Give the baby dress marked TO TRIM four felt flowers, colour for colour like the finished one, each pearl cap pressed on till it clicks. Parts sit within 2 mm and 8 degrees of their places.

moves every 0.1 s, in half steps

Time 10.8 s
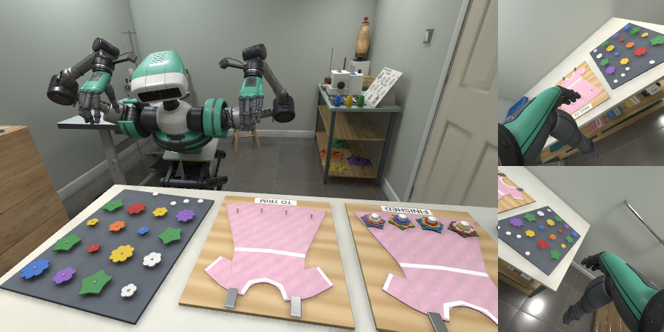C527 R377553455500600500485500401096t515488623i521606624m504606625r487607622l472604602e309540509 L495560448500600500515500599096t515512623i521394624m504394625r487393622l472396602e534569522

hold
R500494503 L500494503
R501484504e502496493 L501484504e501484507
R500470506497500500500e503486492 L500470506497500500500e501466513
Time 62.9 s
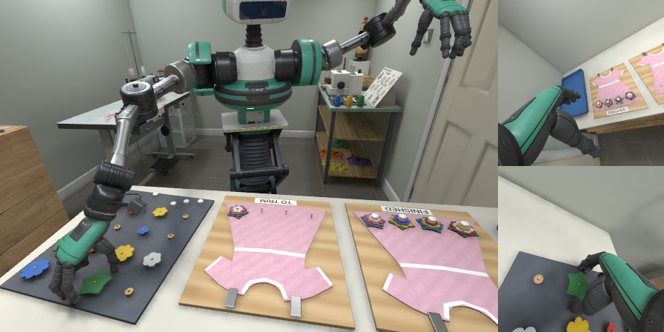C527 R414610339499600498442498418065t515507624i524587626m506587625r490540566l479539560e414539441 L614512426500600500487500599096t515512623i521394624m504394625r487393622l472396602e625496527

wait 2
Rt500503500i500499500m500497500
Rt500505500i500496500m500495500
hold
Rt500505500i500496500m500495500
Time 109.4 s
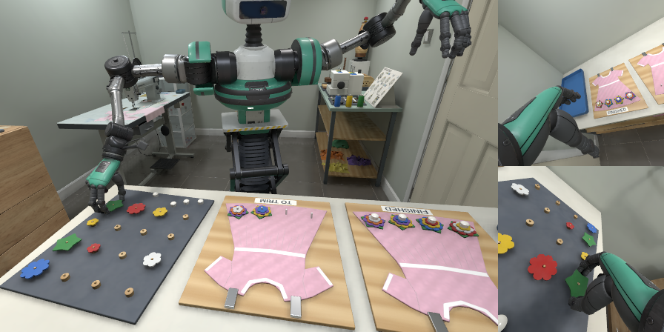C527 R389610408499600498467498406052t515513624i524580625m506580625r490540561l479540555e374524505 L614512426500600500487500599096t515512623i521394624m504394625r487393622l472396602e625496527

hold
Rr500500497l500500498
R500488500
R500466500r500501498l500501498
R518450499
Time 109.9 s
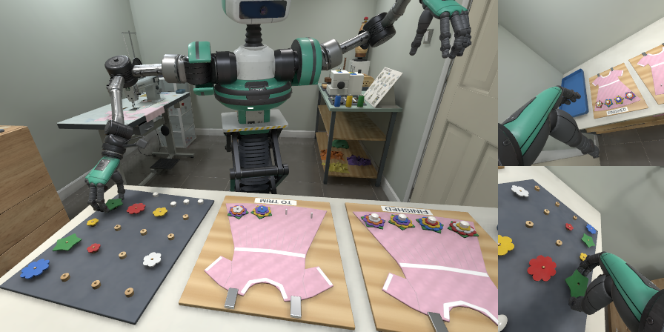C527 R389607408499600498467498406052t515513624i524580625m506580625r490540558l479540553e374524506 L614512426500600500487500599096t515512623i521394624m504394625r487393622l472396602e625496527

R554448496
R589462493r499501499l500501499
R611482490
R619498490501500499500
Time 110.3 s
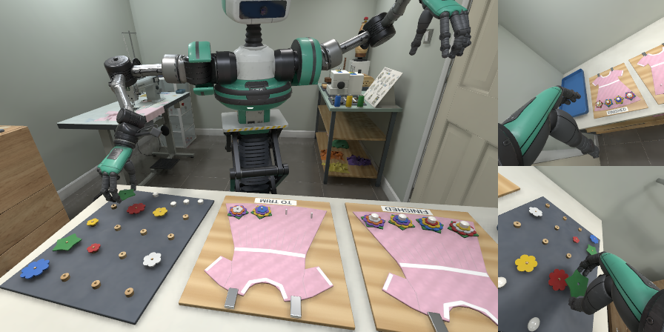C527 R405600407499600498467497406052t515513624i524580625m506580625r490541557l478541552e374524502 L614512426500600500487500599096t515512623i521394624m504394625r487393622l472396602e625496527

R621502489r500501499
R619502490
R621502491
R619502490
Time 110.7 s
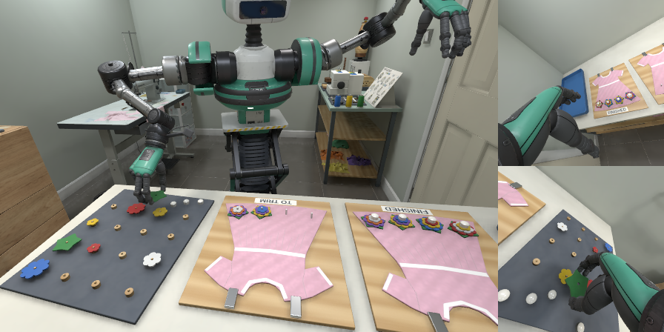C527 R429600404499600498467498406052t515513624i524580625m506580625r490542556l478542551e377528485 L614512426500600500487500599096t515512623i521394624m504394625r487393622l472396602e625496527

R621502489e545516393
R621502489e556512390
R619500490e563508395
R619502490e574516401
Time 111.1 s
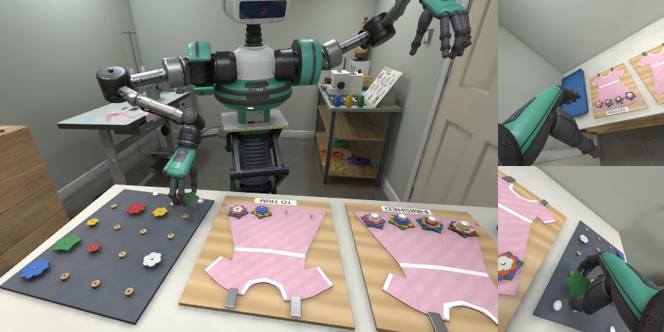C527 R453601402499600498467498406052t515513624i524580625m506580625r490542556l478542551e387530463 L614512426500600500487500599096t515512623i521394624m504394625r487393622l472396602e625496527

R619500490
R619500490
R619502490
R621502491
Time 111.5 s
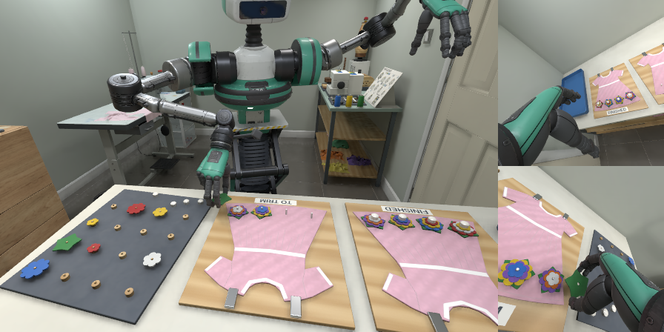C527 R477601399499600498467498406052t515513624i524580625m506580625r490542556l478542551e405534446 L614512426500600500487500599096t515512623i521394624m504394625r487393622l472396602e625496527

R621500491
R619500490
R618502491
R605500492
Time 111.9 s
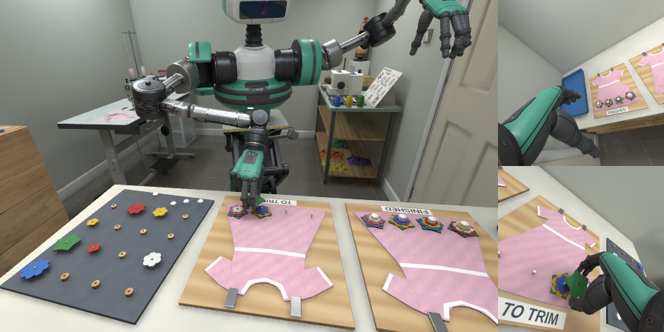C527 R502601397499600498467498406052t515513624i524580625m506580625r490542556l478542551e427538436 L614512426500600500487500599096t515512623i521394624m504394625r487393622l472396602e625496527

R582500494
R550500495
R520500498
R503498500
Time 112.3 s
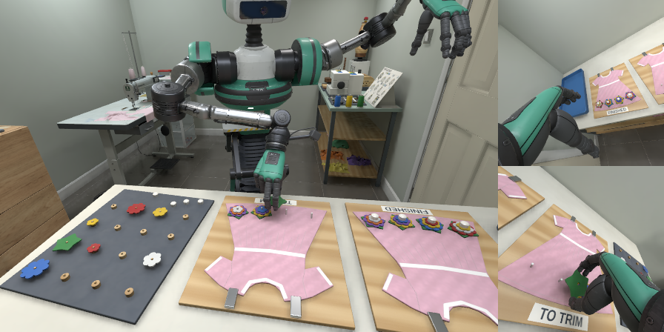C527 R514602396499600498467498406052t515513624i524580625m506580625r490542556l478542551e439539433 L615512426500600500487500599096t515512623i521394624m504394625r487393622l472396602e625496527

hold
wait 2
R500500500
hold
hold
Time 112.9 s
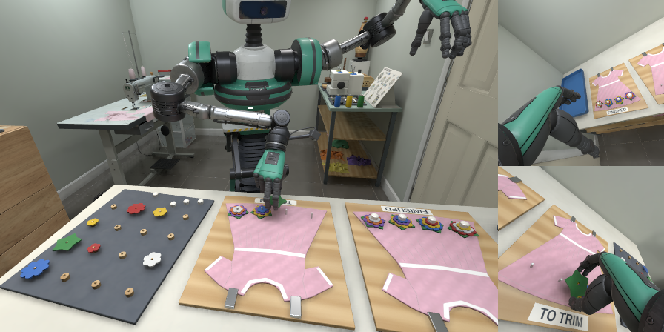C527 R513601396499600498467498406052t515513624i524580625m506580625r490542556l478542551e439539433 L614512426500600500487500599096t515512623i521394624m504394625r487393622l472396602e625496527

R516506496
R534514493
R544518492
R541518492
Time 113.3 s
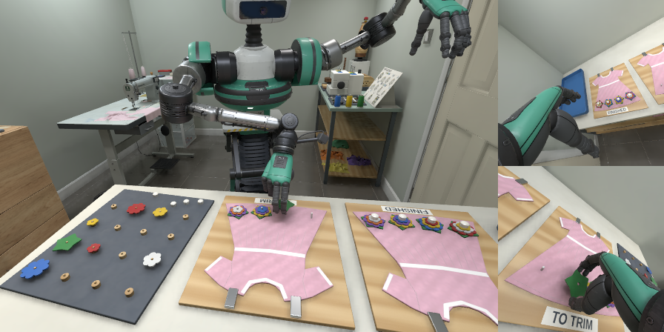C527 R520604394499600498467498406052t515513624i524580625m506580625r490542556l478542551e444540433 L615512426500600500487500599096t515512623i521394624m504394625r487393622l472396602e625496527

R524514494
R506510497
R496508498
R494506497
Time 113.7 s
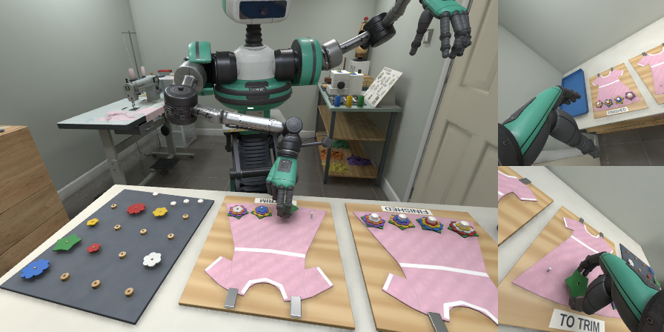C527 R522606394499600498467498406052t515513624i524580625m506580625r490542556l478542551e448541433 L614512426500600500487500599096t515512623i521394624m504394625r487393622l472396602e625496527

R497506497
R500504500
hold
R500500500
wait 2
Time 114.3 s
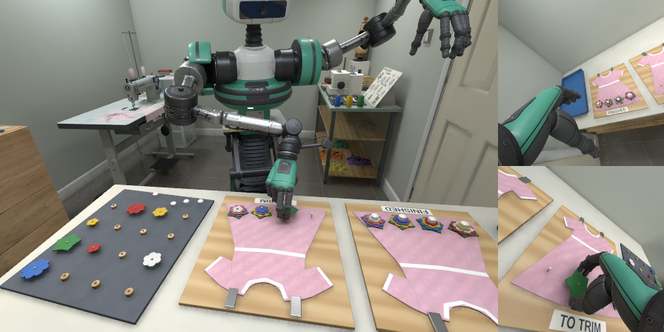C527 R521607393499600498467498406052t515513624i524580625m506580625r490542556l478542551e448542433 L614512426500600500487500599096t515512623i521394624m504394625r487393622l472396602e625496527

hold
R500506500
R500512500t501509499i499496500m501496499r500501500
R499512501t500503500i500499500m500499500
Rt500499500i500501500m500501500r500499500
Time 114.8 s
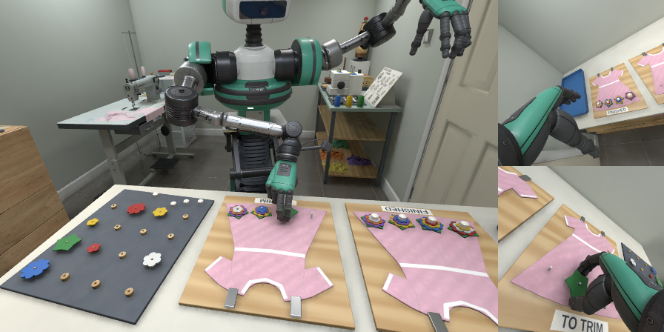C527 R521609393499600498467498406053t515513624i524580625m506580625r490543556l478542551e448542434 L614512426500600500487500599096t515512623i521394624m504394625r487393622l472396602e625496527

Rt500499500i500501500r500499500
Rt500498500i500502500m500502500
Rt500497500i500502500m500502500
Rt500494500i500505500m500506500r500500501l500499501
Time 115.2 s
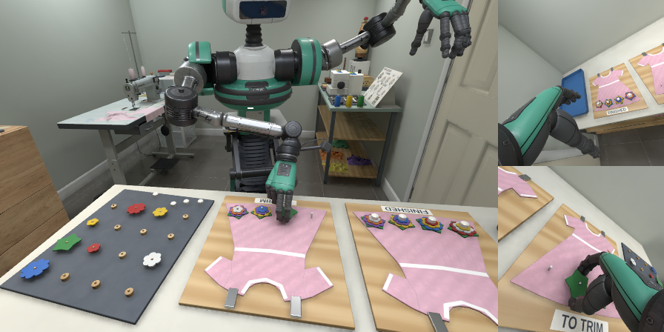C527 R521609394500600498467498406056t515512624i524582625m506583625r490542556l478542551e448542434 L614512426500600500487500599096t515512623i521394624m504394625r487393622l472396602e625496527

Rt500493500i500505500r500498503l500498504
Rt500493500r500499506l500499503
Rt500496500m500501500l501498503
Rt501500500i499500500r500500503l501499504
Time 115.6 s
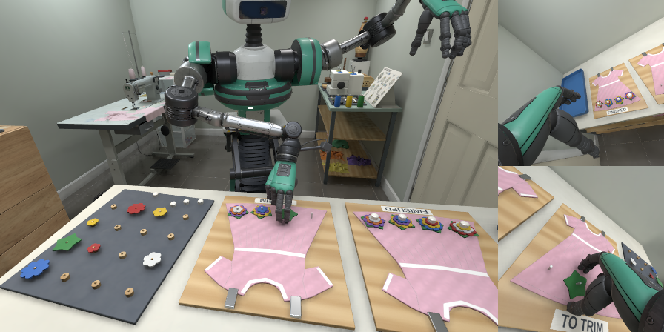C527 R521609394499600498467498406068t515504625i524587625m506587625r490540562l478539555e448542434 L614512426500600500487500599096t515512623i521394624m504394625r487393622l472396602e625496527

Rt500502500r500500502l501499504
Rr500500502l500501503
Rr500500502l500500502
Rr500500502
Rr500500502
R500488500
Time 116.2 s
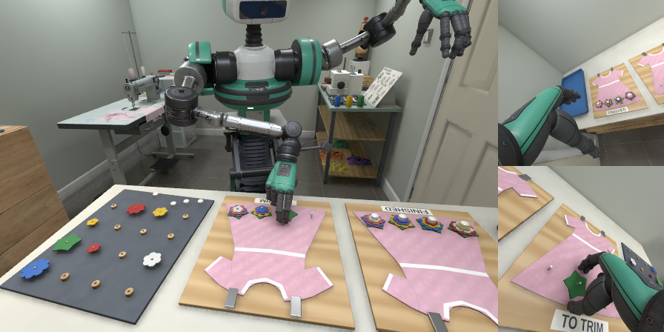C527 R521609394499600498467498406066t515506624i523587625m506587625r490540565l478539559e448542434 L614512426500600500487500599096t515512623i521394624m504394625r487393622l472396602e625496527

R500468500
R482454495500502500500t500505500i500495500m500495500
R450450484500504500500
R419464475501508501500
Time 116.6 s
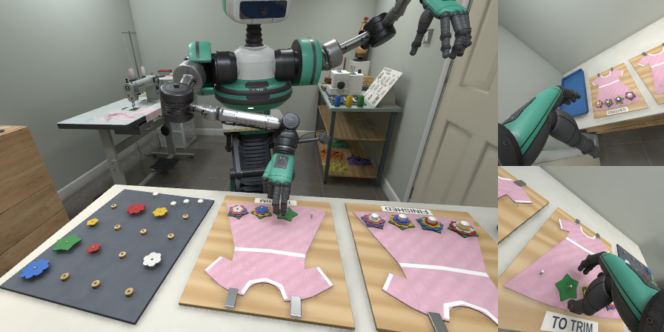C527 R519603393500600498466498406062t515508625i523585625m506585625r490540566l478539559e443539433 L615512426500600500487500599096t515512623i521394624m504394625r487393622l472396602e625496527

R399480468500508500500t500503500i500498500
R391496468500510500500t500501500i501500500
R388500465500510500500
R391500465500510500500
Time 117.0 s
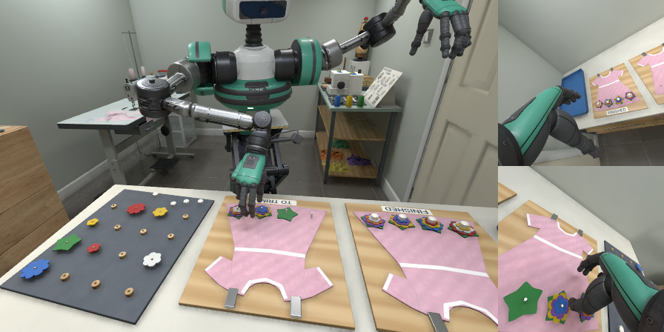C527 R499600387499600498460498408056t515511625i524582625m506583625r490540566l478539559e426536436 L614512426500600500487500599096t515512623i521394624m504394625r487393622l472396602e625496527

R389500466500508500500
R391500468500508500500i499500500
R389498466501510501500
R391498465501510501500
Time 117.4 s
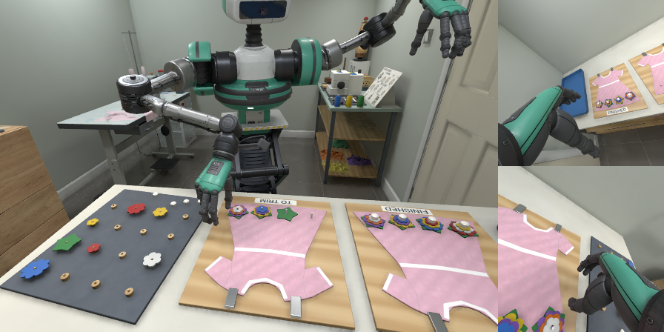C527 R474599380499600498454498411056t515511625i524582625m506583625r490540566l478539559e411534442 L614512426500600500487500599096t515512623i521394624m504394625r487393622l472396602e625496527

R391500465500510500500
R391500465500510500500
R389500466499510501500
R389498466499510501500
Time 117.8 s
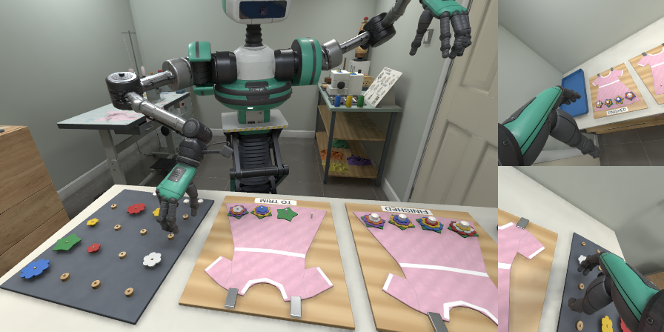C527 R451599373499600498448498415056t515511625i523582625m506583625r490540566l478539559e401532449 L614512426500600500487500599096t515512623i521394624m504394625r487393622l472396602e625496527

R389500466500510500500
R391500465500510500500
R391500465500508500500
R391498468499508501500
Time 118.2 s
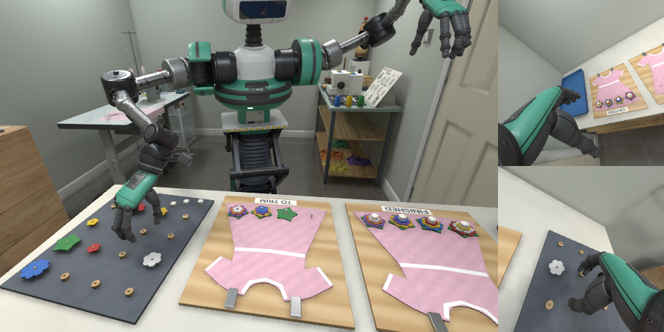C527 R429600366499600499442498418056t515511625i523582625m506583625r490540566l478539559e395531455 L614512426500600500487500599096t515512623i521394624m504394625r487393622l472396602e625496527

R389498466499510501500
R389500466499510501500
R391500465499510499500
R391498465499510499500
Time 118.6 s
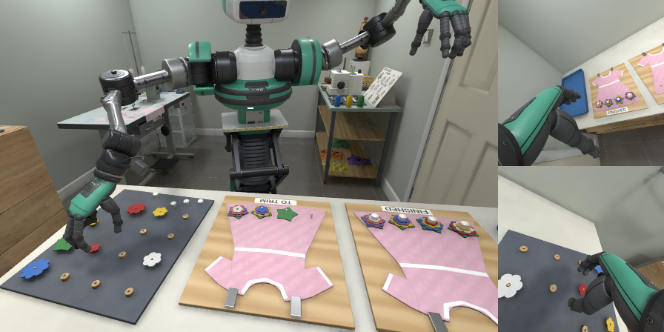C527 R406600360499600499437498422056t515511625i523582625m506583625r490540566l478539559e392531457 L614512426500600500487500599096t515512623i521394624m504394625r487393622l472396602e625496527

R391498465499510501500
R392502467499508501500
R394510468499508501500
R409516473499508501500
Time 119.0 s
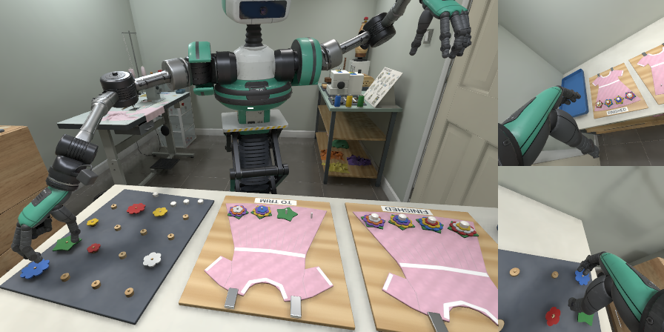C527 R387600354499600499433498426056t515511625i523582625m506583625r490540566l478539559e394533455 L614512426500600500487500599096t515512623i521394624m504394625r487393622l472396602e625496527

R434522479
R461520487
hold
hold
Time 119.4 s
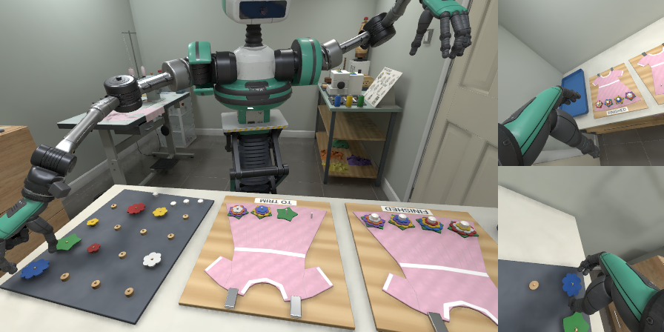C527 R374604350498600498431498428056t515511625i523582625m506583625r490540566l478539559e398535452 L614512426500600500487500599096t515512623i521394624m504394625r487393622l472396602e625496527

R501498499
hold
hold
hold
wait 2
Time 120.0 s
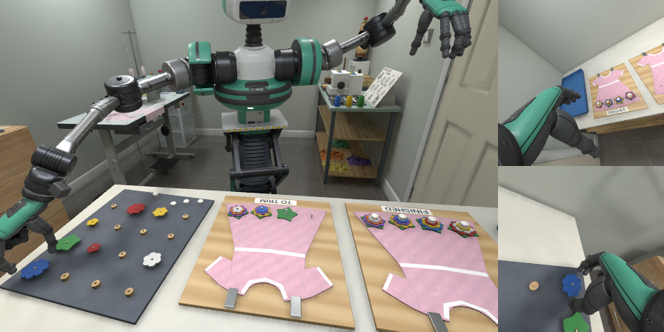C527 R374604350498600498431497428056t515511625i523582625m506583625r490540566l478539559e398535452 L614512426500600500487500599096t515512623i521394624m504394625r487393622l472396602e625496527

hold
R500514494
R500528492
R500532492
R499524496
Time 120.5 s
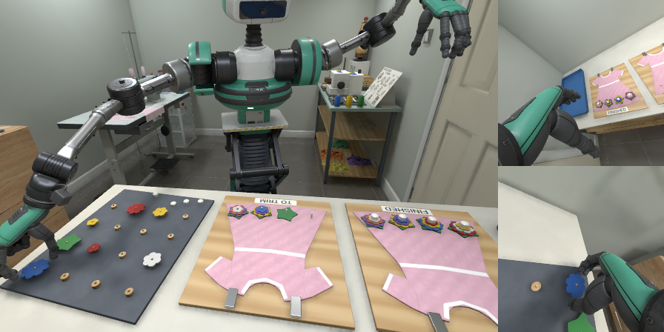C527 R374608349498600498431497428056t515511625i523582625m506583625r490540566l478539559e401538450 L614512426500600500487500599096t515512623i521394624m504394625r487393622l472396602e625496527

R500514500
hold
hold
hold
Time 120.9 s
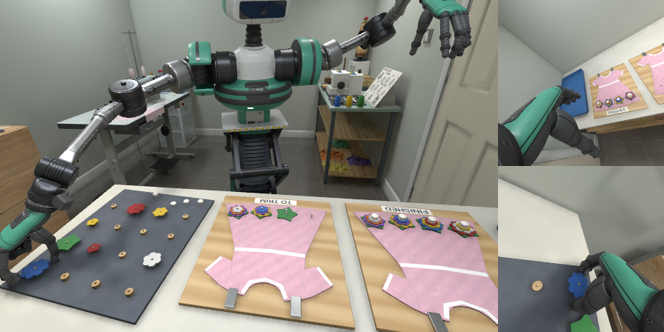C527 R374610349498600498431497428056t515511625i523582625m506583625r490540566l478539559e402538449 L614512426500600500487500599096t515512623i521394624m504394625r487393622l472396602e625496527

Rt500505500i500495500m500495500
hold
Ri500495500m500495500
Rt500504500i500495500m500495500
Rt500499500i500495500m500495500
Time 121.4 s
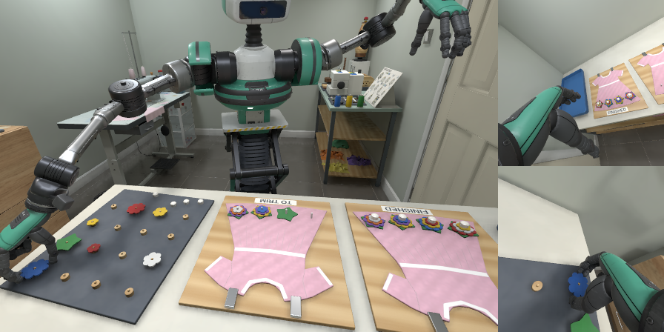C527 R374610349498600498431497428047t515515625i523577625m506578626r490540566l478539559e402538449 L614512426500600500487500599096t515512623i521394624m504394625r487393622l472396602e625496527

Ri501500500m500499500
Rt500505499i500499500m500499499
Rt501511499i500498500m500498499r500500497l501501498
R500500500t501514498i499495499m500495498
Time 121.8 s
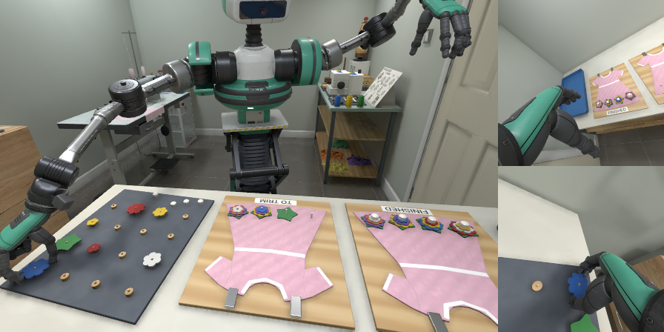C527 R374610349498600498431497428046t515515624i524576625m506577625r490540566l478539559e402538449 L614512426500600500487500599096t515512623i521394624m504394625r487393622l472396602e625496527

Rt501511499r500500497l501501497
Rt500511499i499493499m500493499r500500497l501500497
Rm500493499r500500497
Rt500512498r500500497l500500498
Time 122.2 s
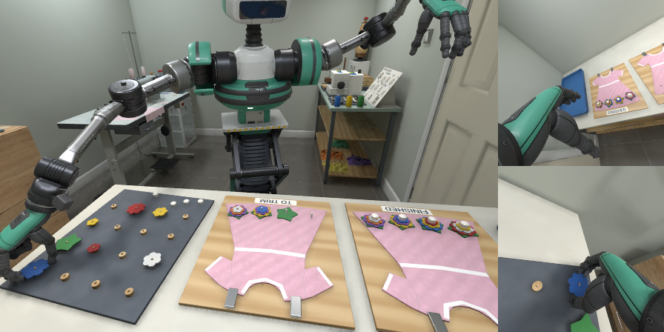C527 R374610349498600498431497428044t515516625i524575625m506576625r490540561l479540555e402539449 L614512426500600500487500599096t515512623i521394624m504394625r487393622l472396602e625496527

Rr500500497l500500498
hold
R499496501t501512498r500501497l500501498
R499476501
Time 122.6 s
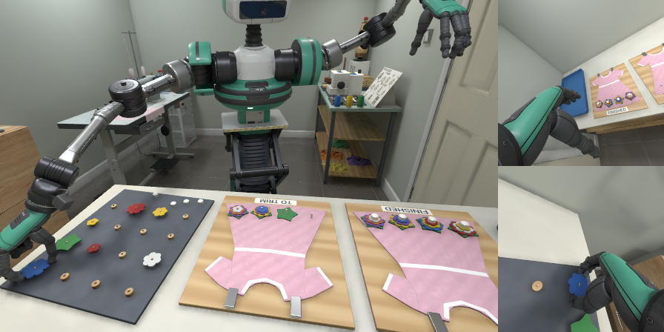C527 R374610349498600498431497428044t515517624i524575625m506576625r490540558l479540553e402538449 L614512426500600500487500599096t515512623i521394624m504394625r487393622l472396602e625496527

R506456503
R534446512500496500500r499501499l500501499
R569452524501494499500e461464531
R595472534501492499500
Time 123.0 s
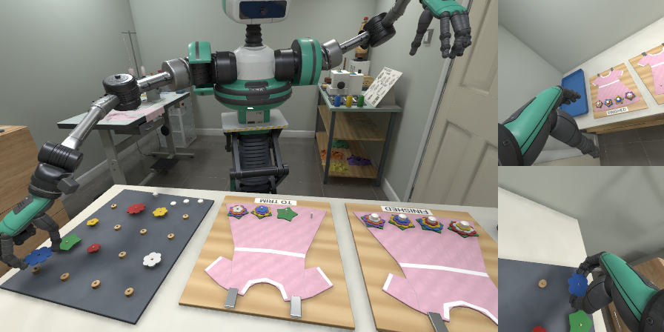C527 R381601351498600498433497426044t515517624i524575625m506576625r490542557l478541552e396533453 L614512426500600500487500599096t515512623i521394624m504394625r487393622l472396602e625496527

R609490538501490499500r500501499l500501499
R613500539500490500500
R616502539500490500500
R615504541501490499500
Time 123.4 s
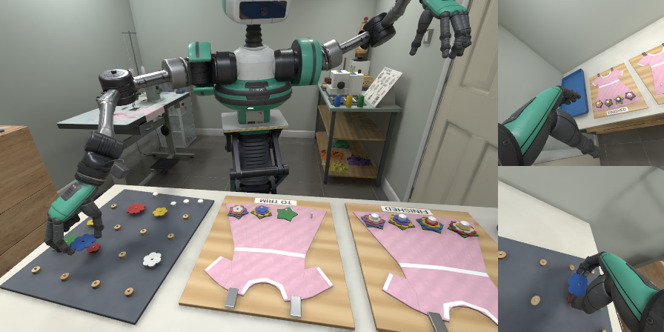C527 R403600358498600497437497422044t515517624i524575625m506576625r490542556l478542551e392531458 L614512426500600500487500599096t515512623i521394624m504394625r487393622l472396602e625496527

R616504539501490499500
R615502541501490499500
R616502539501490499500
R613502539503490500500
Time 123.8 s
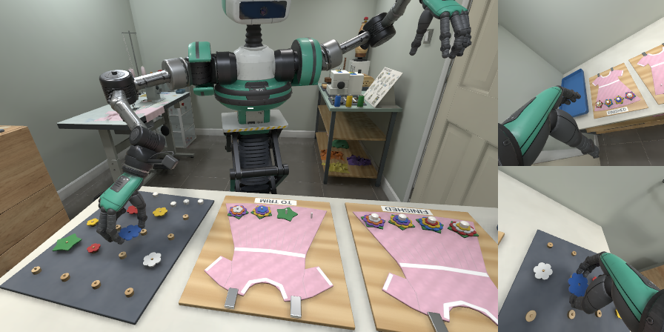C527 R423600365499600497442497418044t515517624i524575625m506576625r490542556l478542551e393532456 L614512426500600500487500599096t515512623i521394624m504394625r487393622l472396602e625496527

R613502539503490500500e526500473
R613502539500490500500e531502471
R613500539500490500500e535500467
R615502541501490499500e544510465
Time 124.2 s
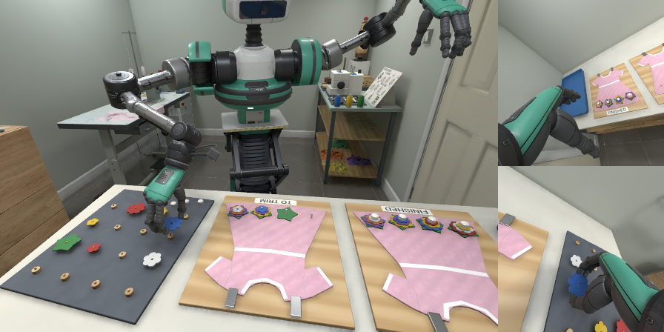C527 R449600374499600497449497414044t515517624i524575625m506576625r490542556l478542551e399532450 L614512426500600500487500599096t515512623i521394624m504394625r487393622l472396602e625496527

R613502539501490499500e548510463
R615500538500490500500
R613502539500490500500
R613502539501490499500
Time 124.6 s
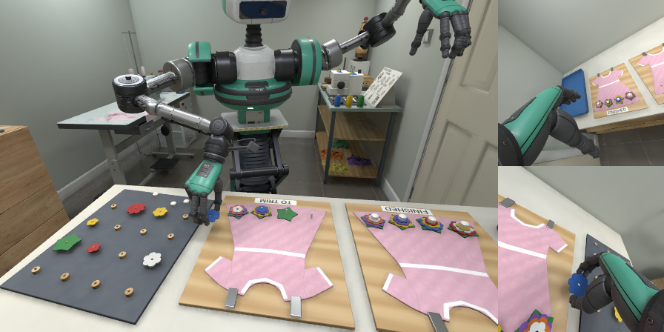C527 R473601381499600497455497411044t515517624i524575625m506576625r490542556l478542551e410534443 L614512426500600500487500599096t515512623i521394624m504394625r487393622l472396602e625496527

R613502539501490499500
R613502539500490500500
R613502539500490500500
R610502539500490500500
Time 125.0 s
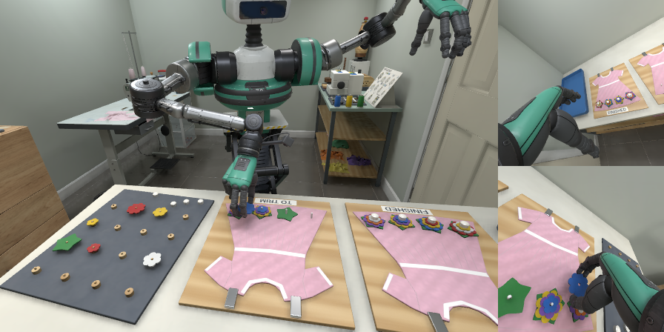C527 R493601388499600498460497408044t515517624i524575625m506576625r490542556l478542551e425537436 L614512426500600500487500599096t515512623i521394624m504394625r487393622l472396602e625496527

R608500539500490500500
R588500530500492500500
R564500522501494499500
R532500511
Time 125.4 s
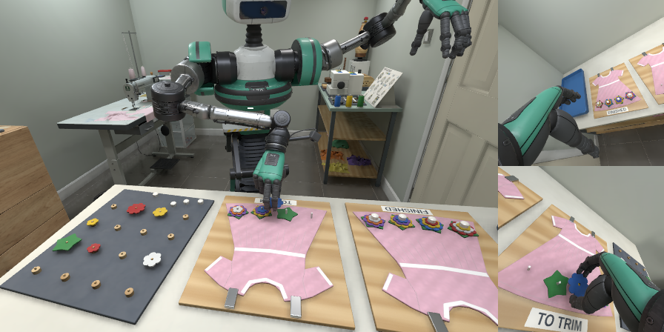C527 R513602394499600498466497406044t515517624i524575625m506576625r490542556l478542551e440539433 L615512426500600500487500599096t515512623i521394624m504394625r487393622l472396602e625496527

hold
hold
hold
hold
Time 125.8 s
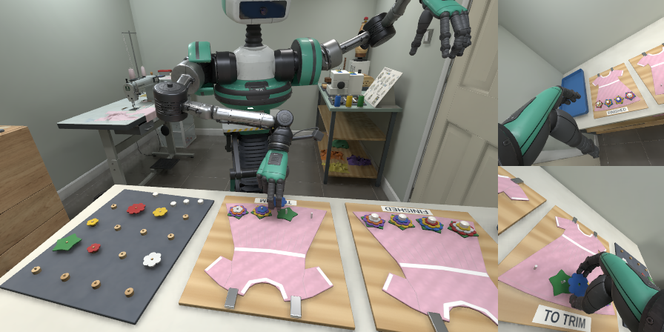C527 R515602395500600498467498406044t515517624i524575625m506576625r490542556l478542551e441539433 L614512426500600500487500599096t515512623i521394624m504394625r487393622l472396602e625496527

hold
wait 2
R514506498499500501500
R528514495
R538518494
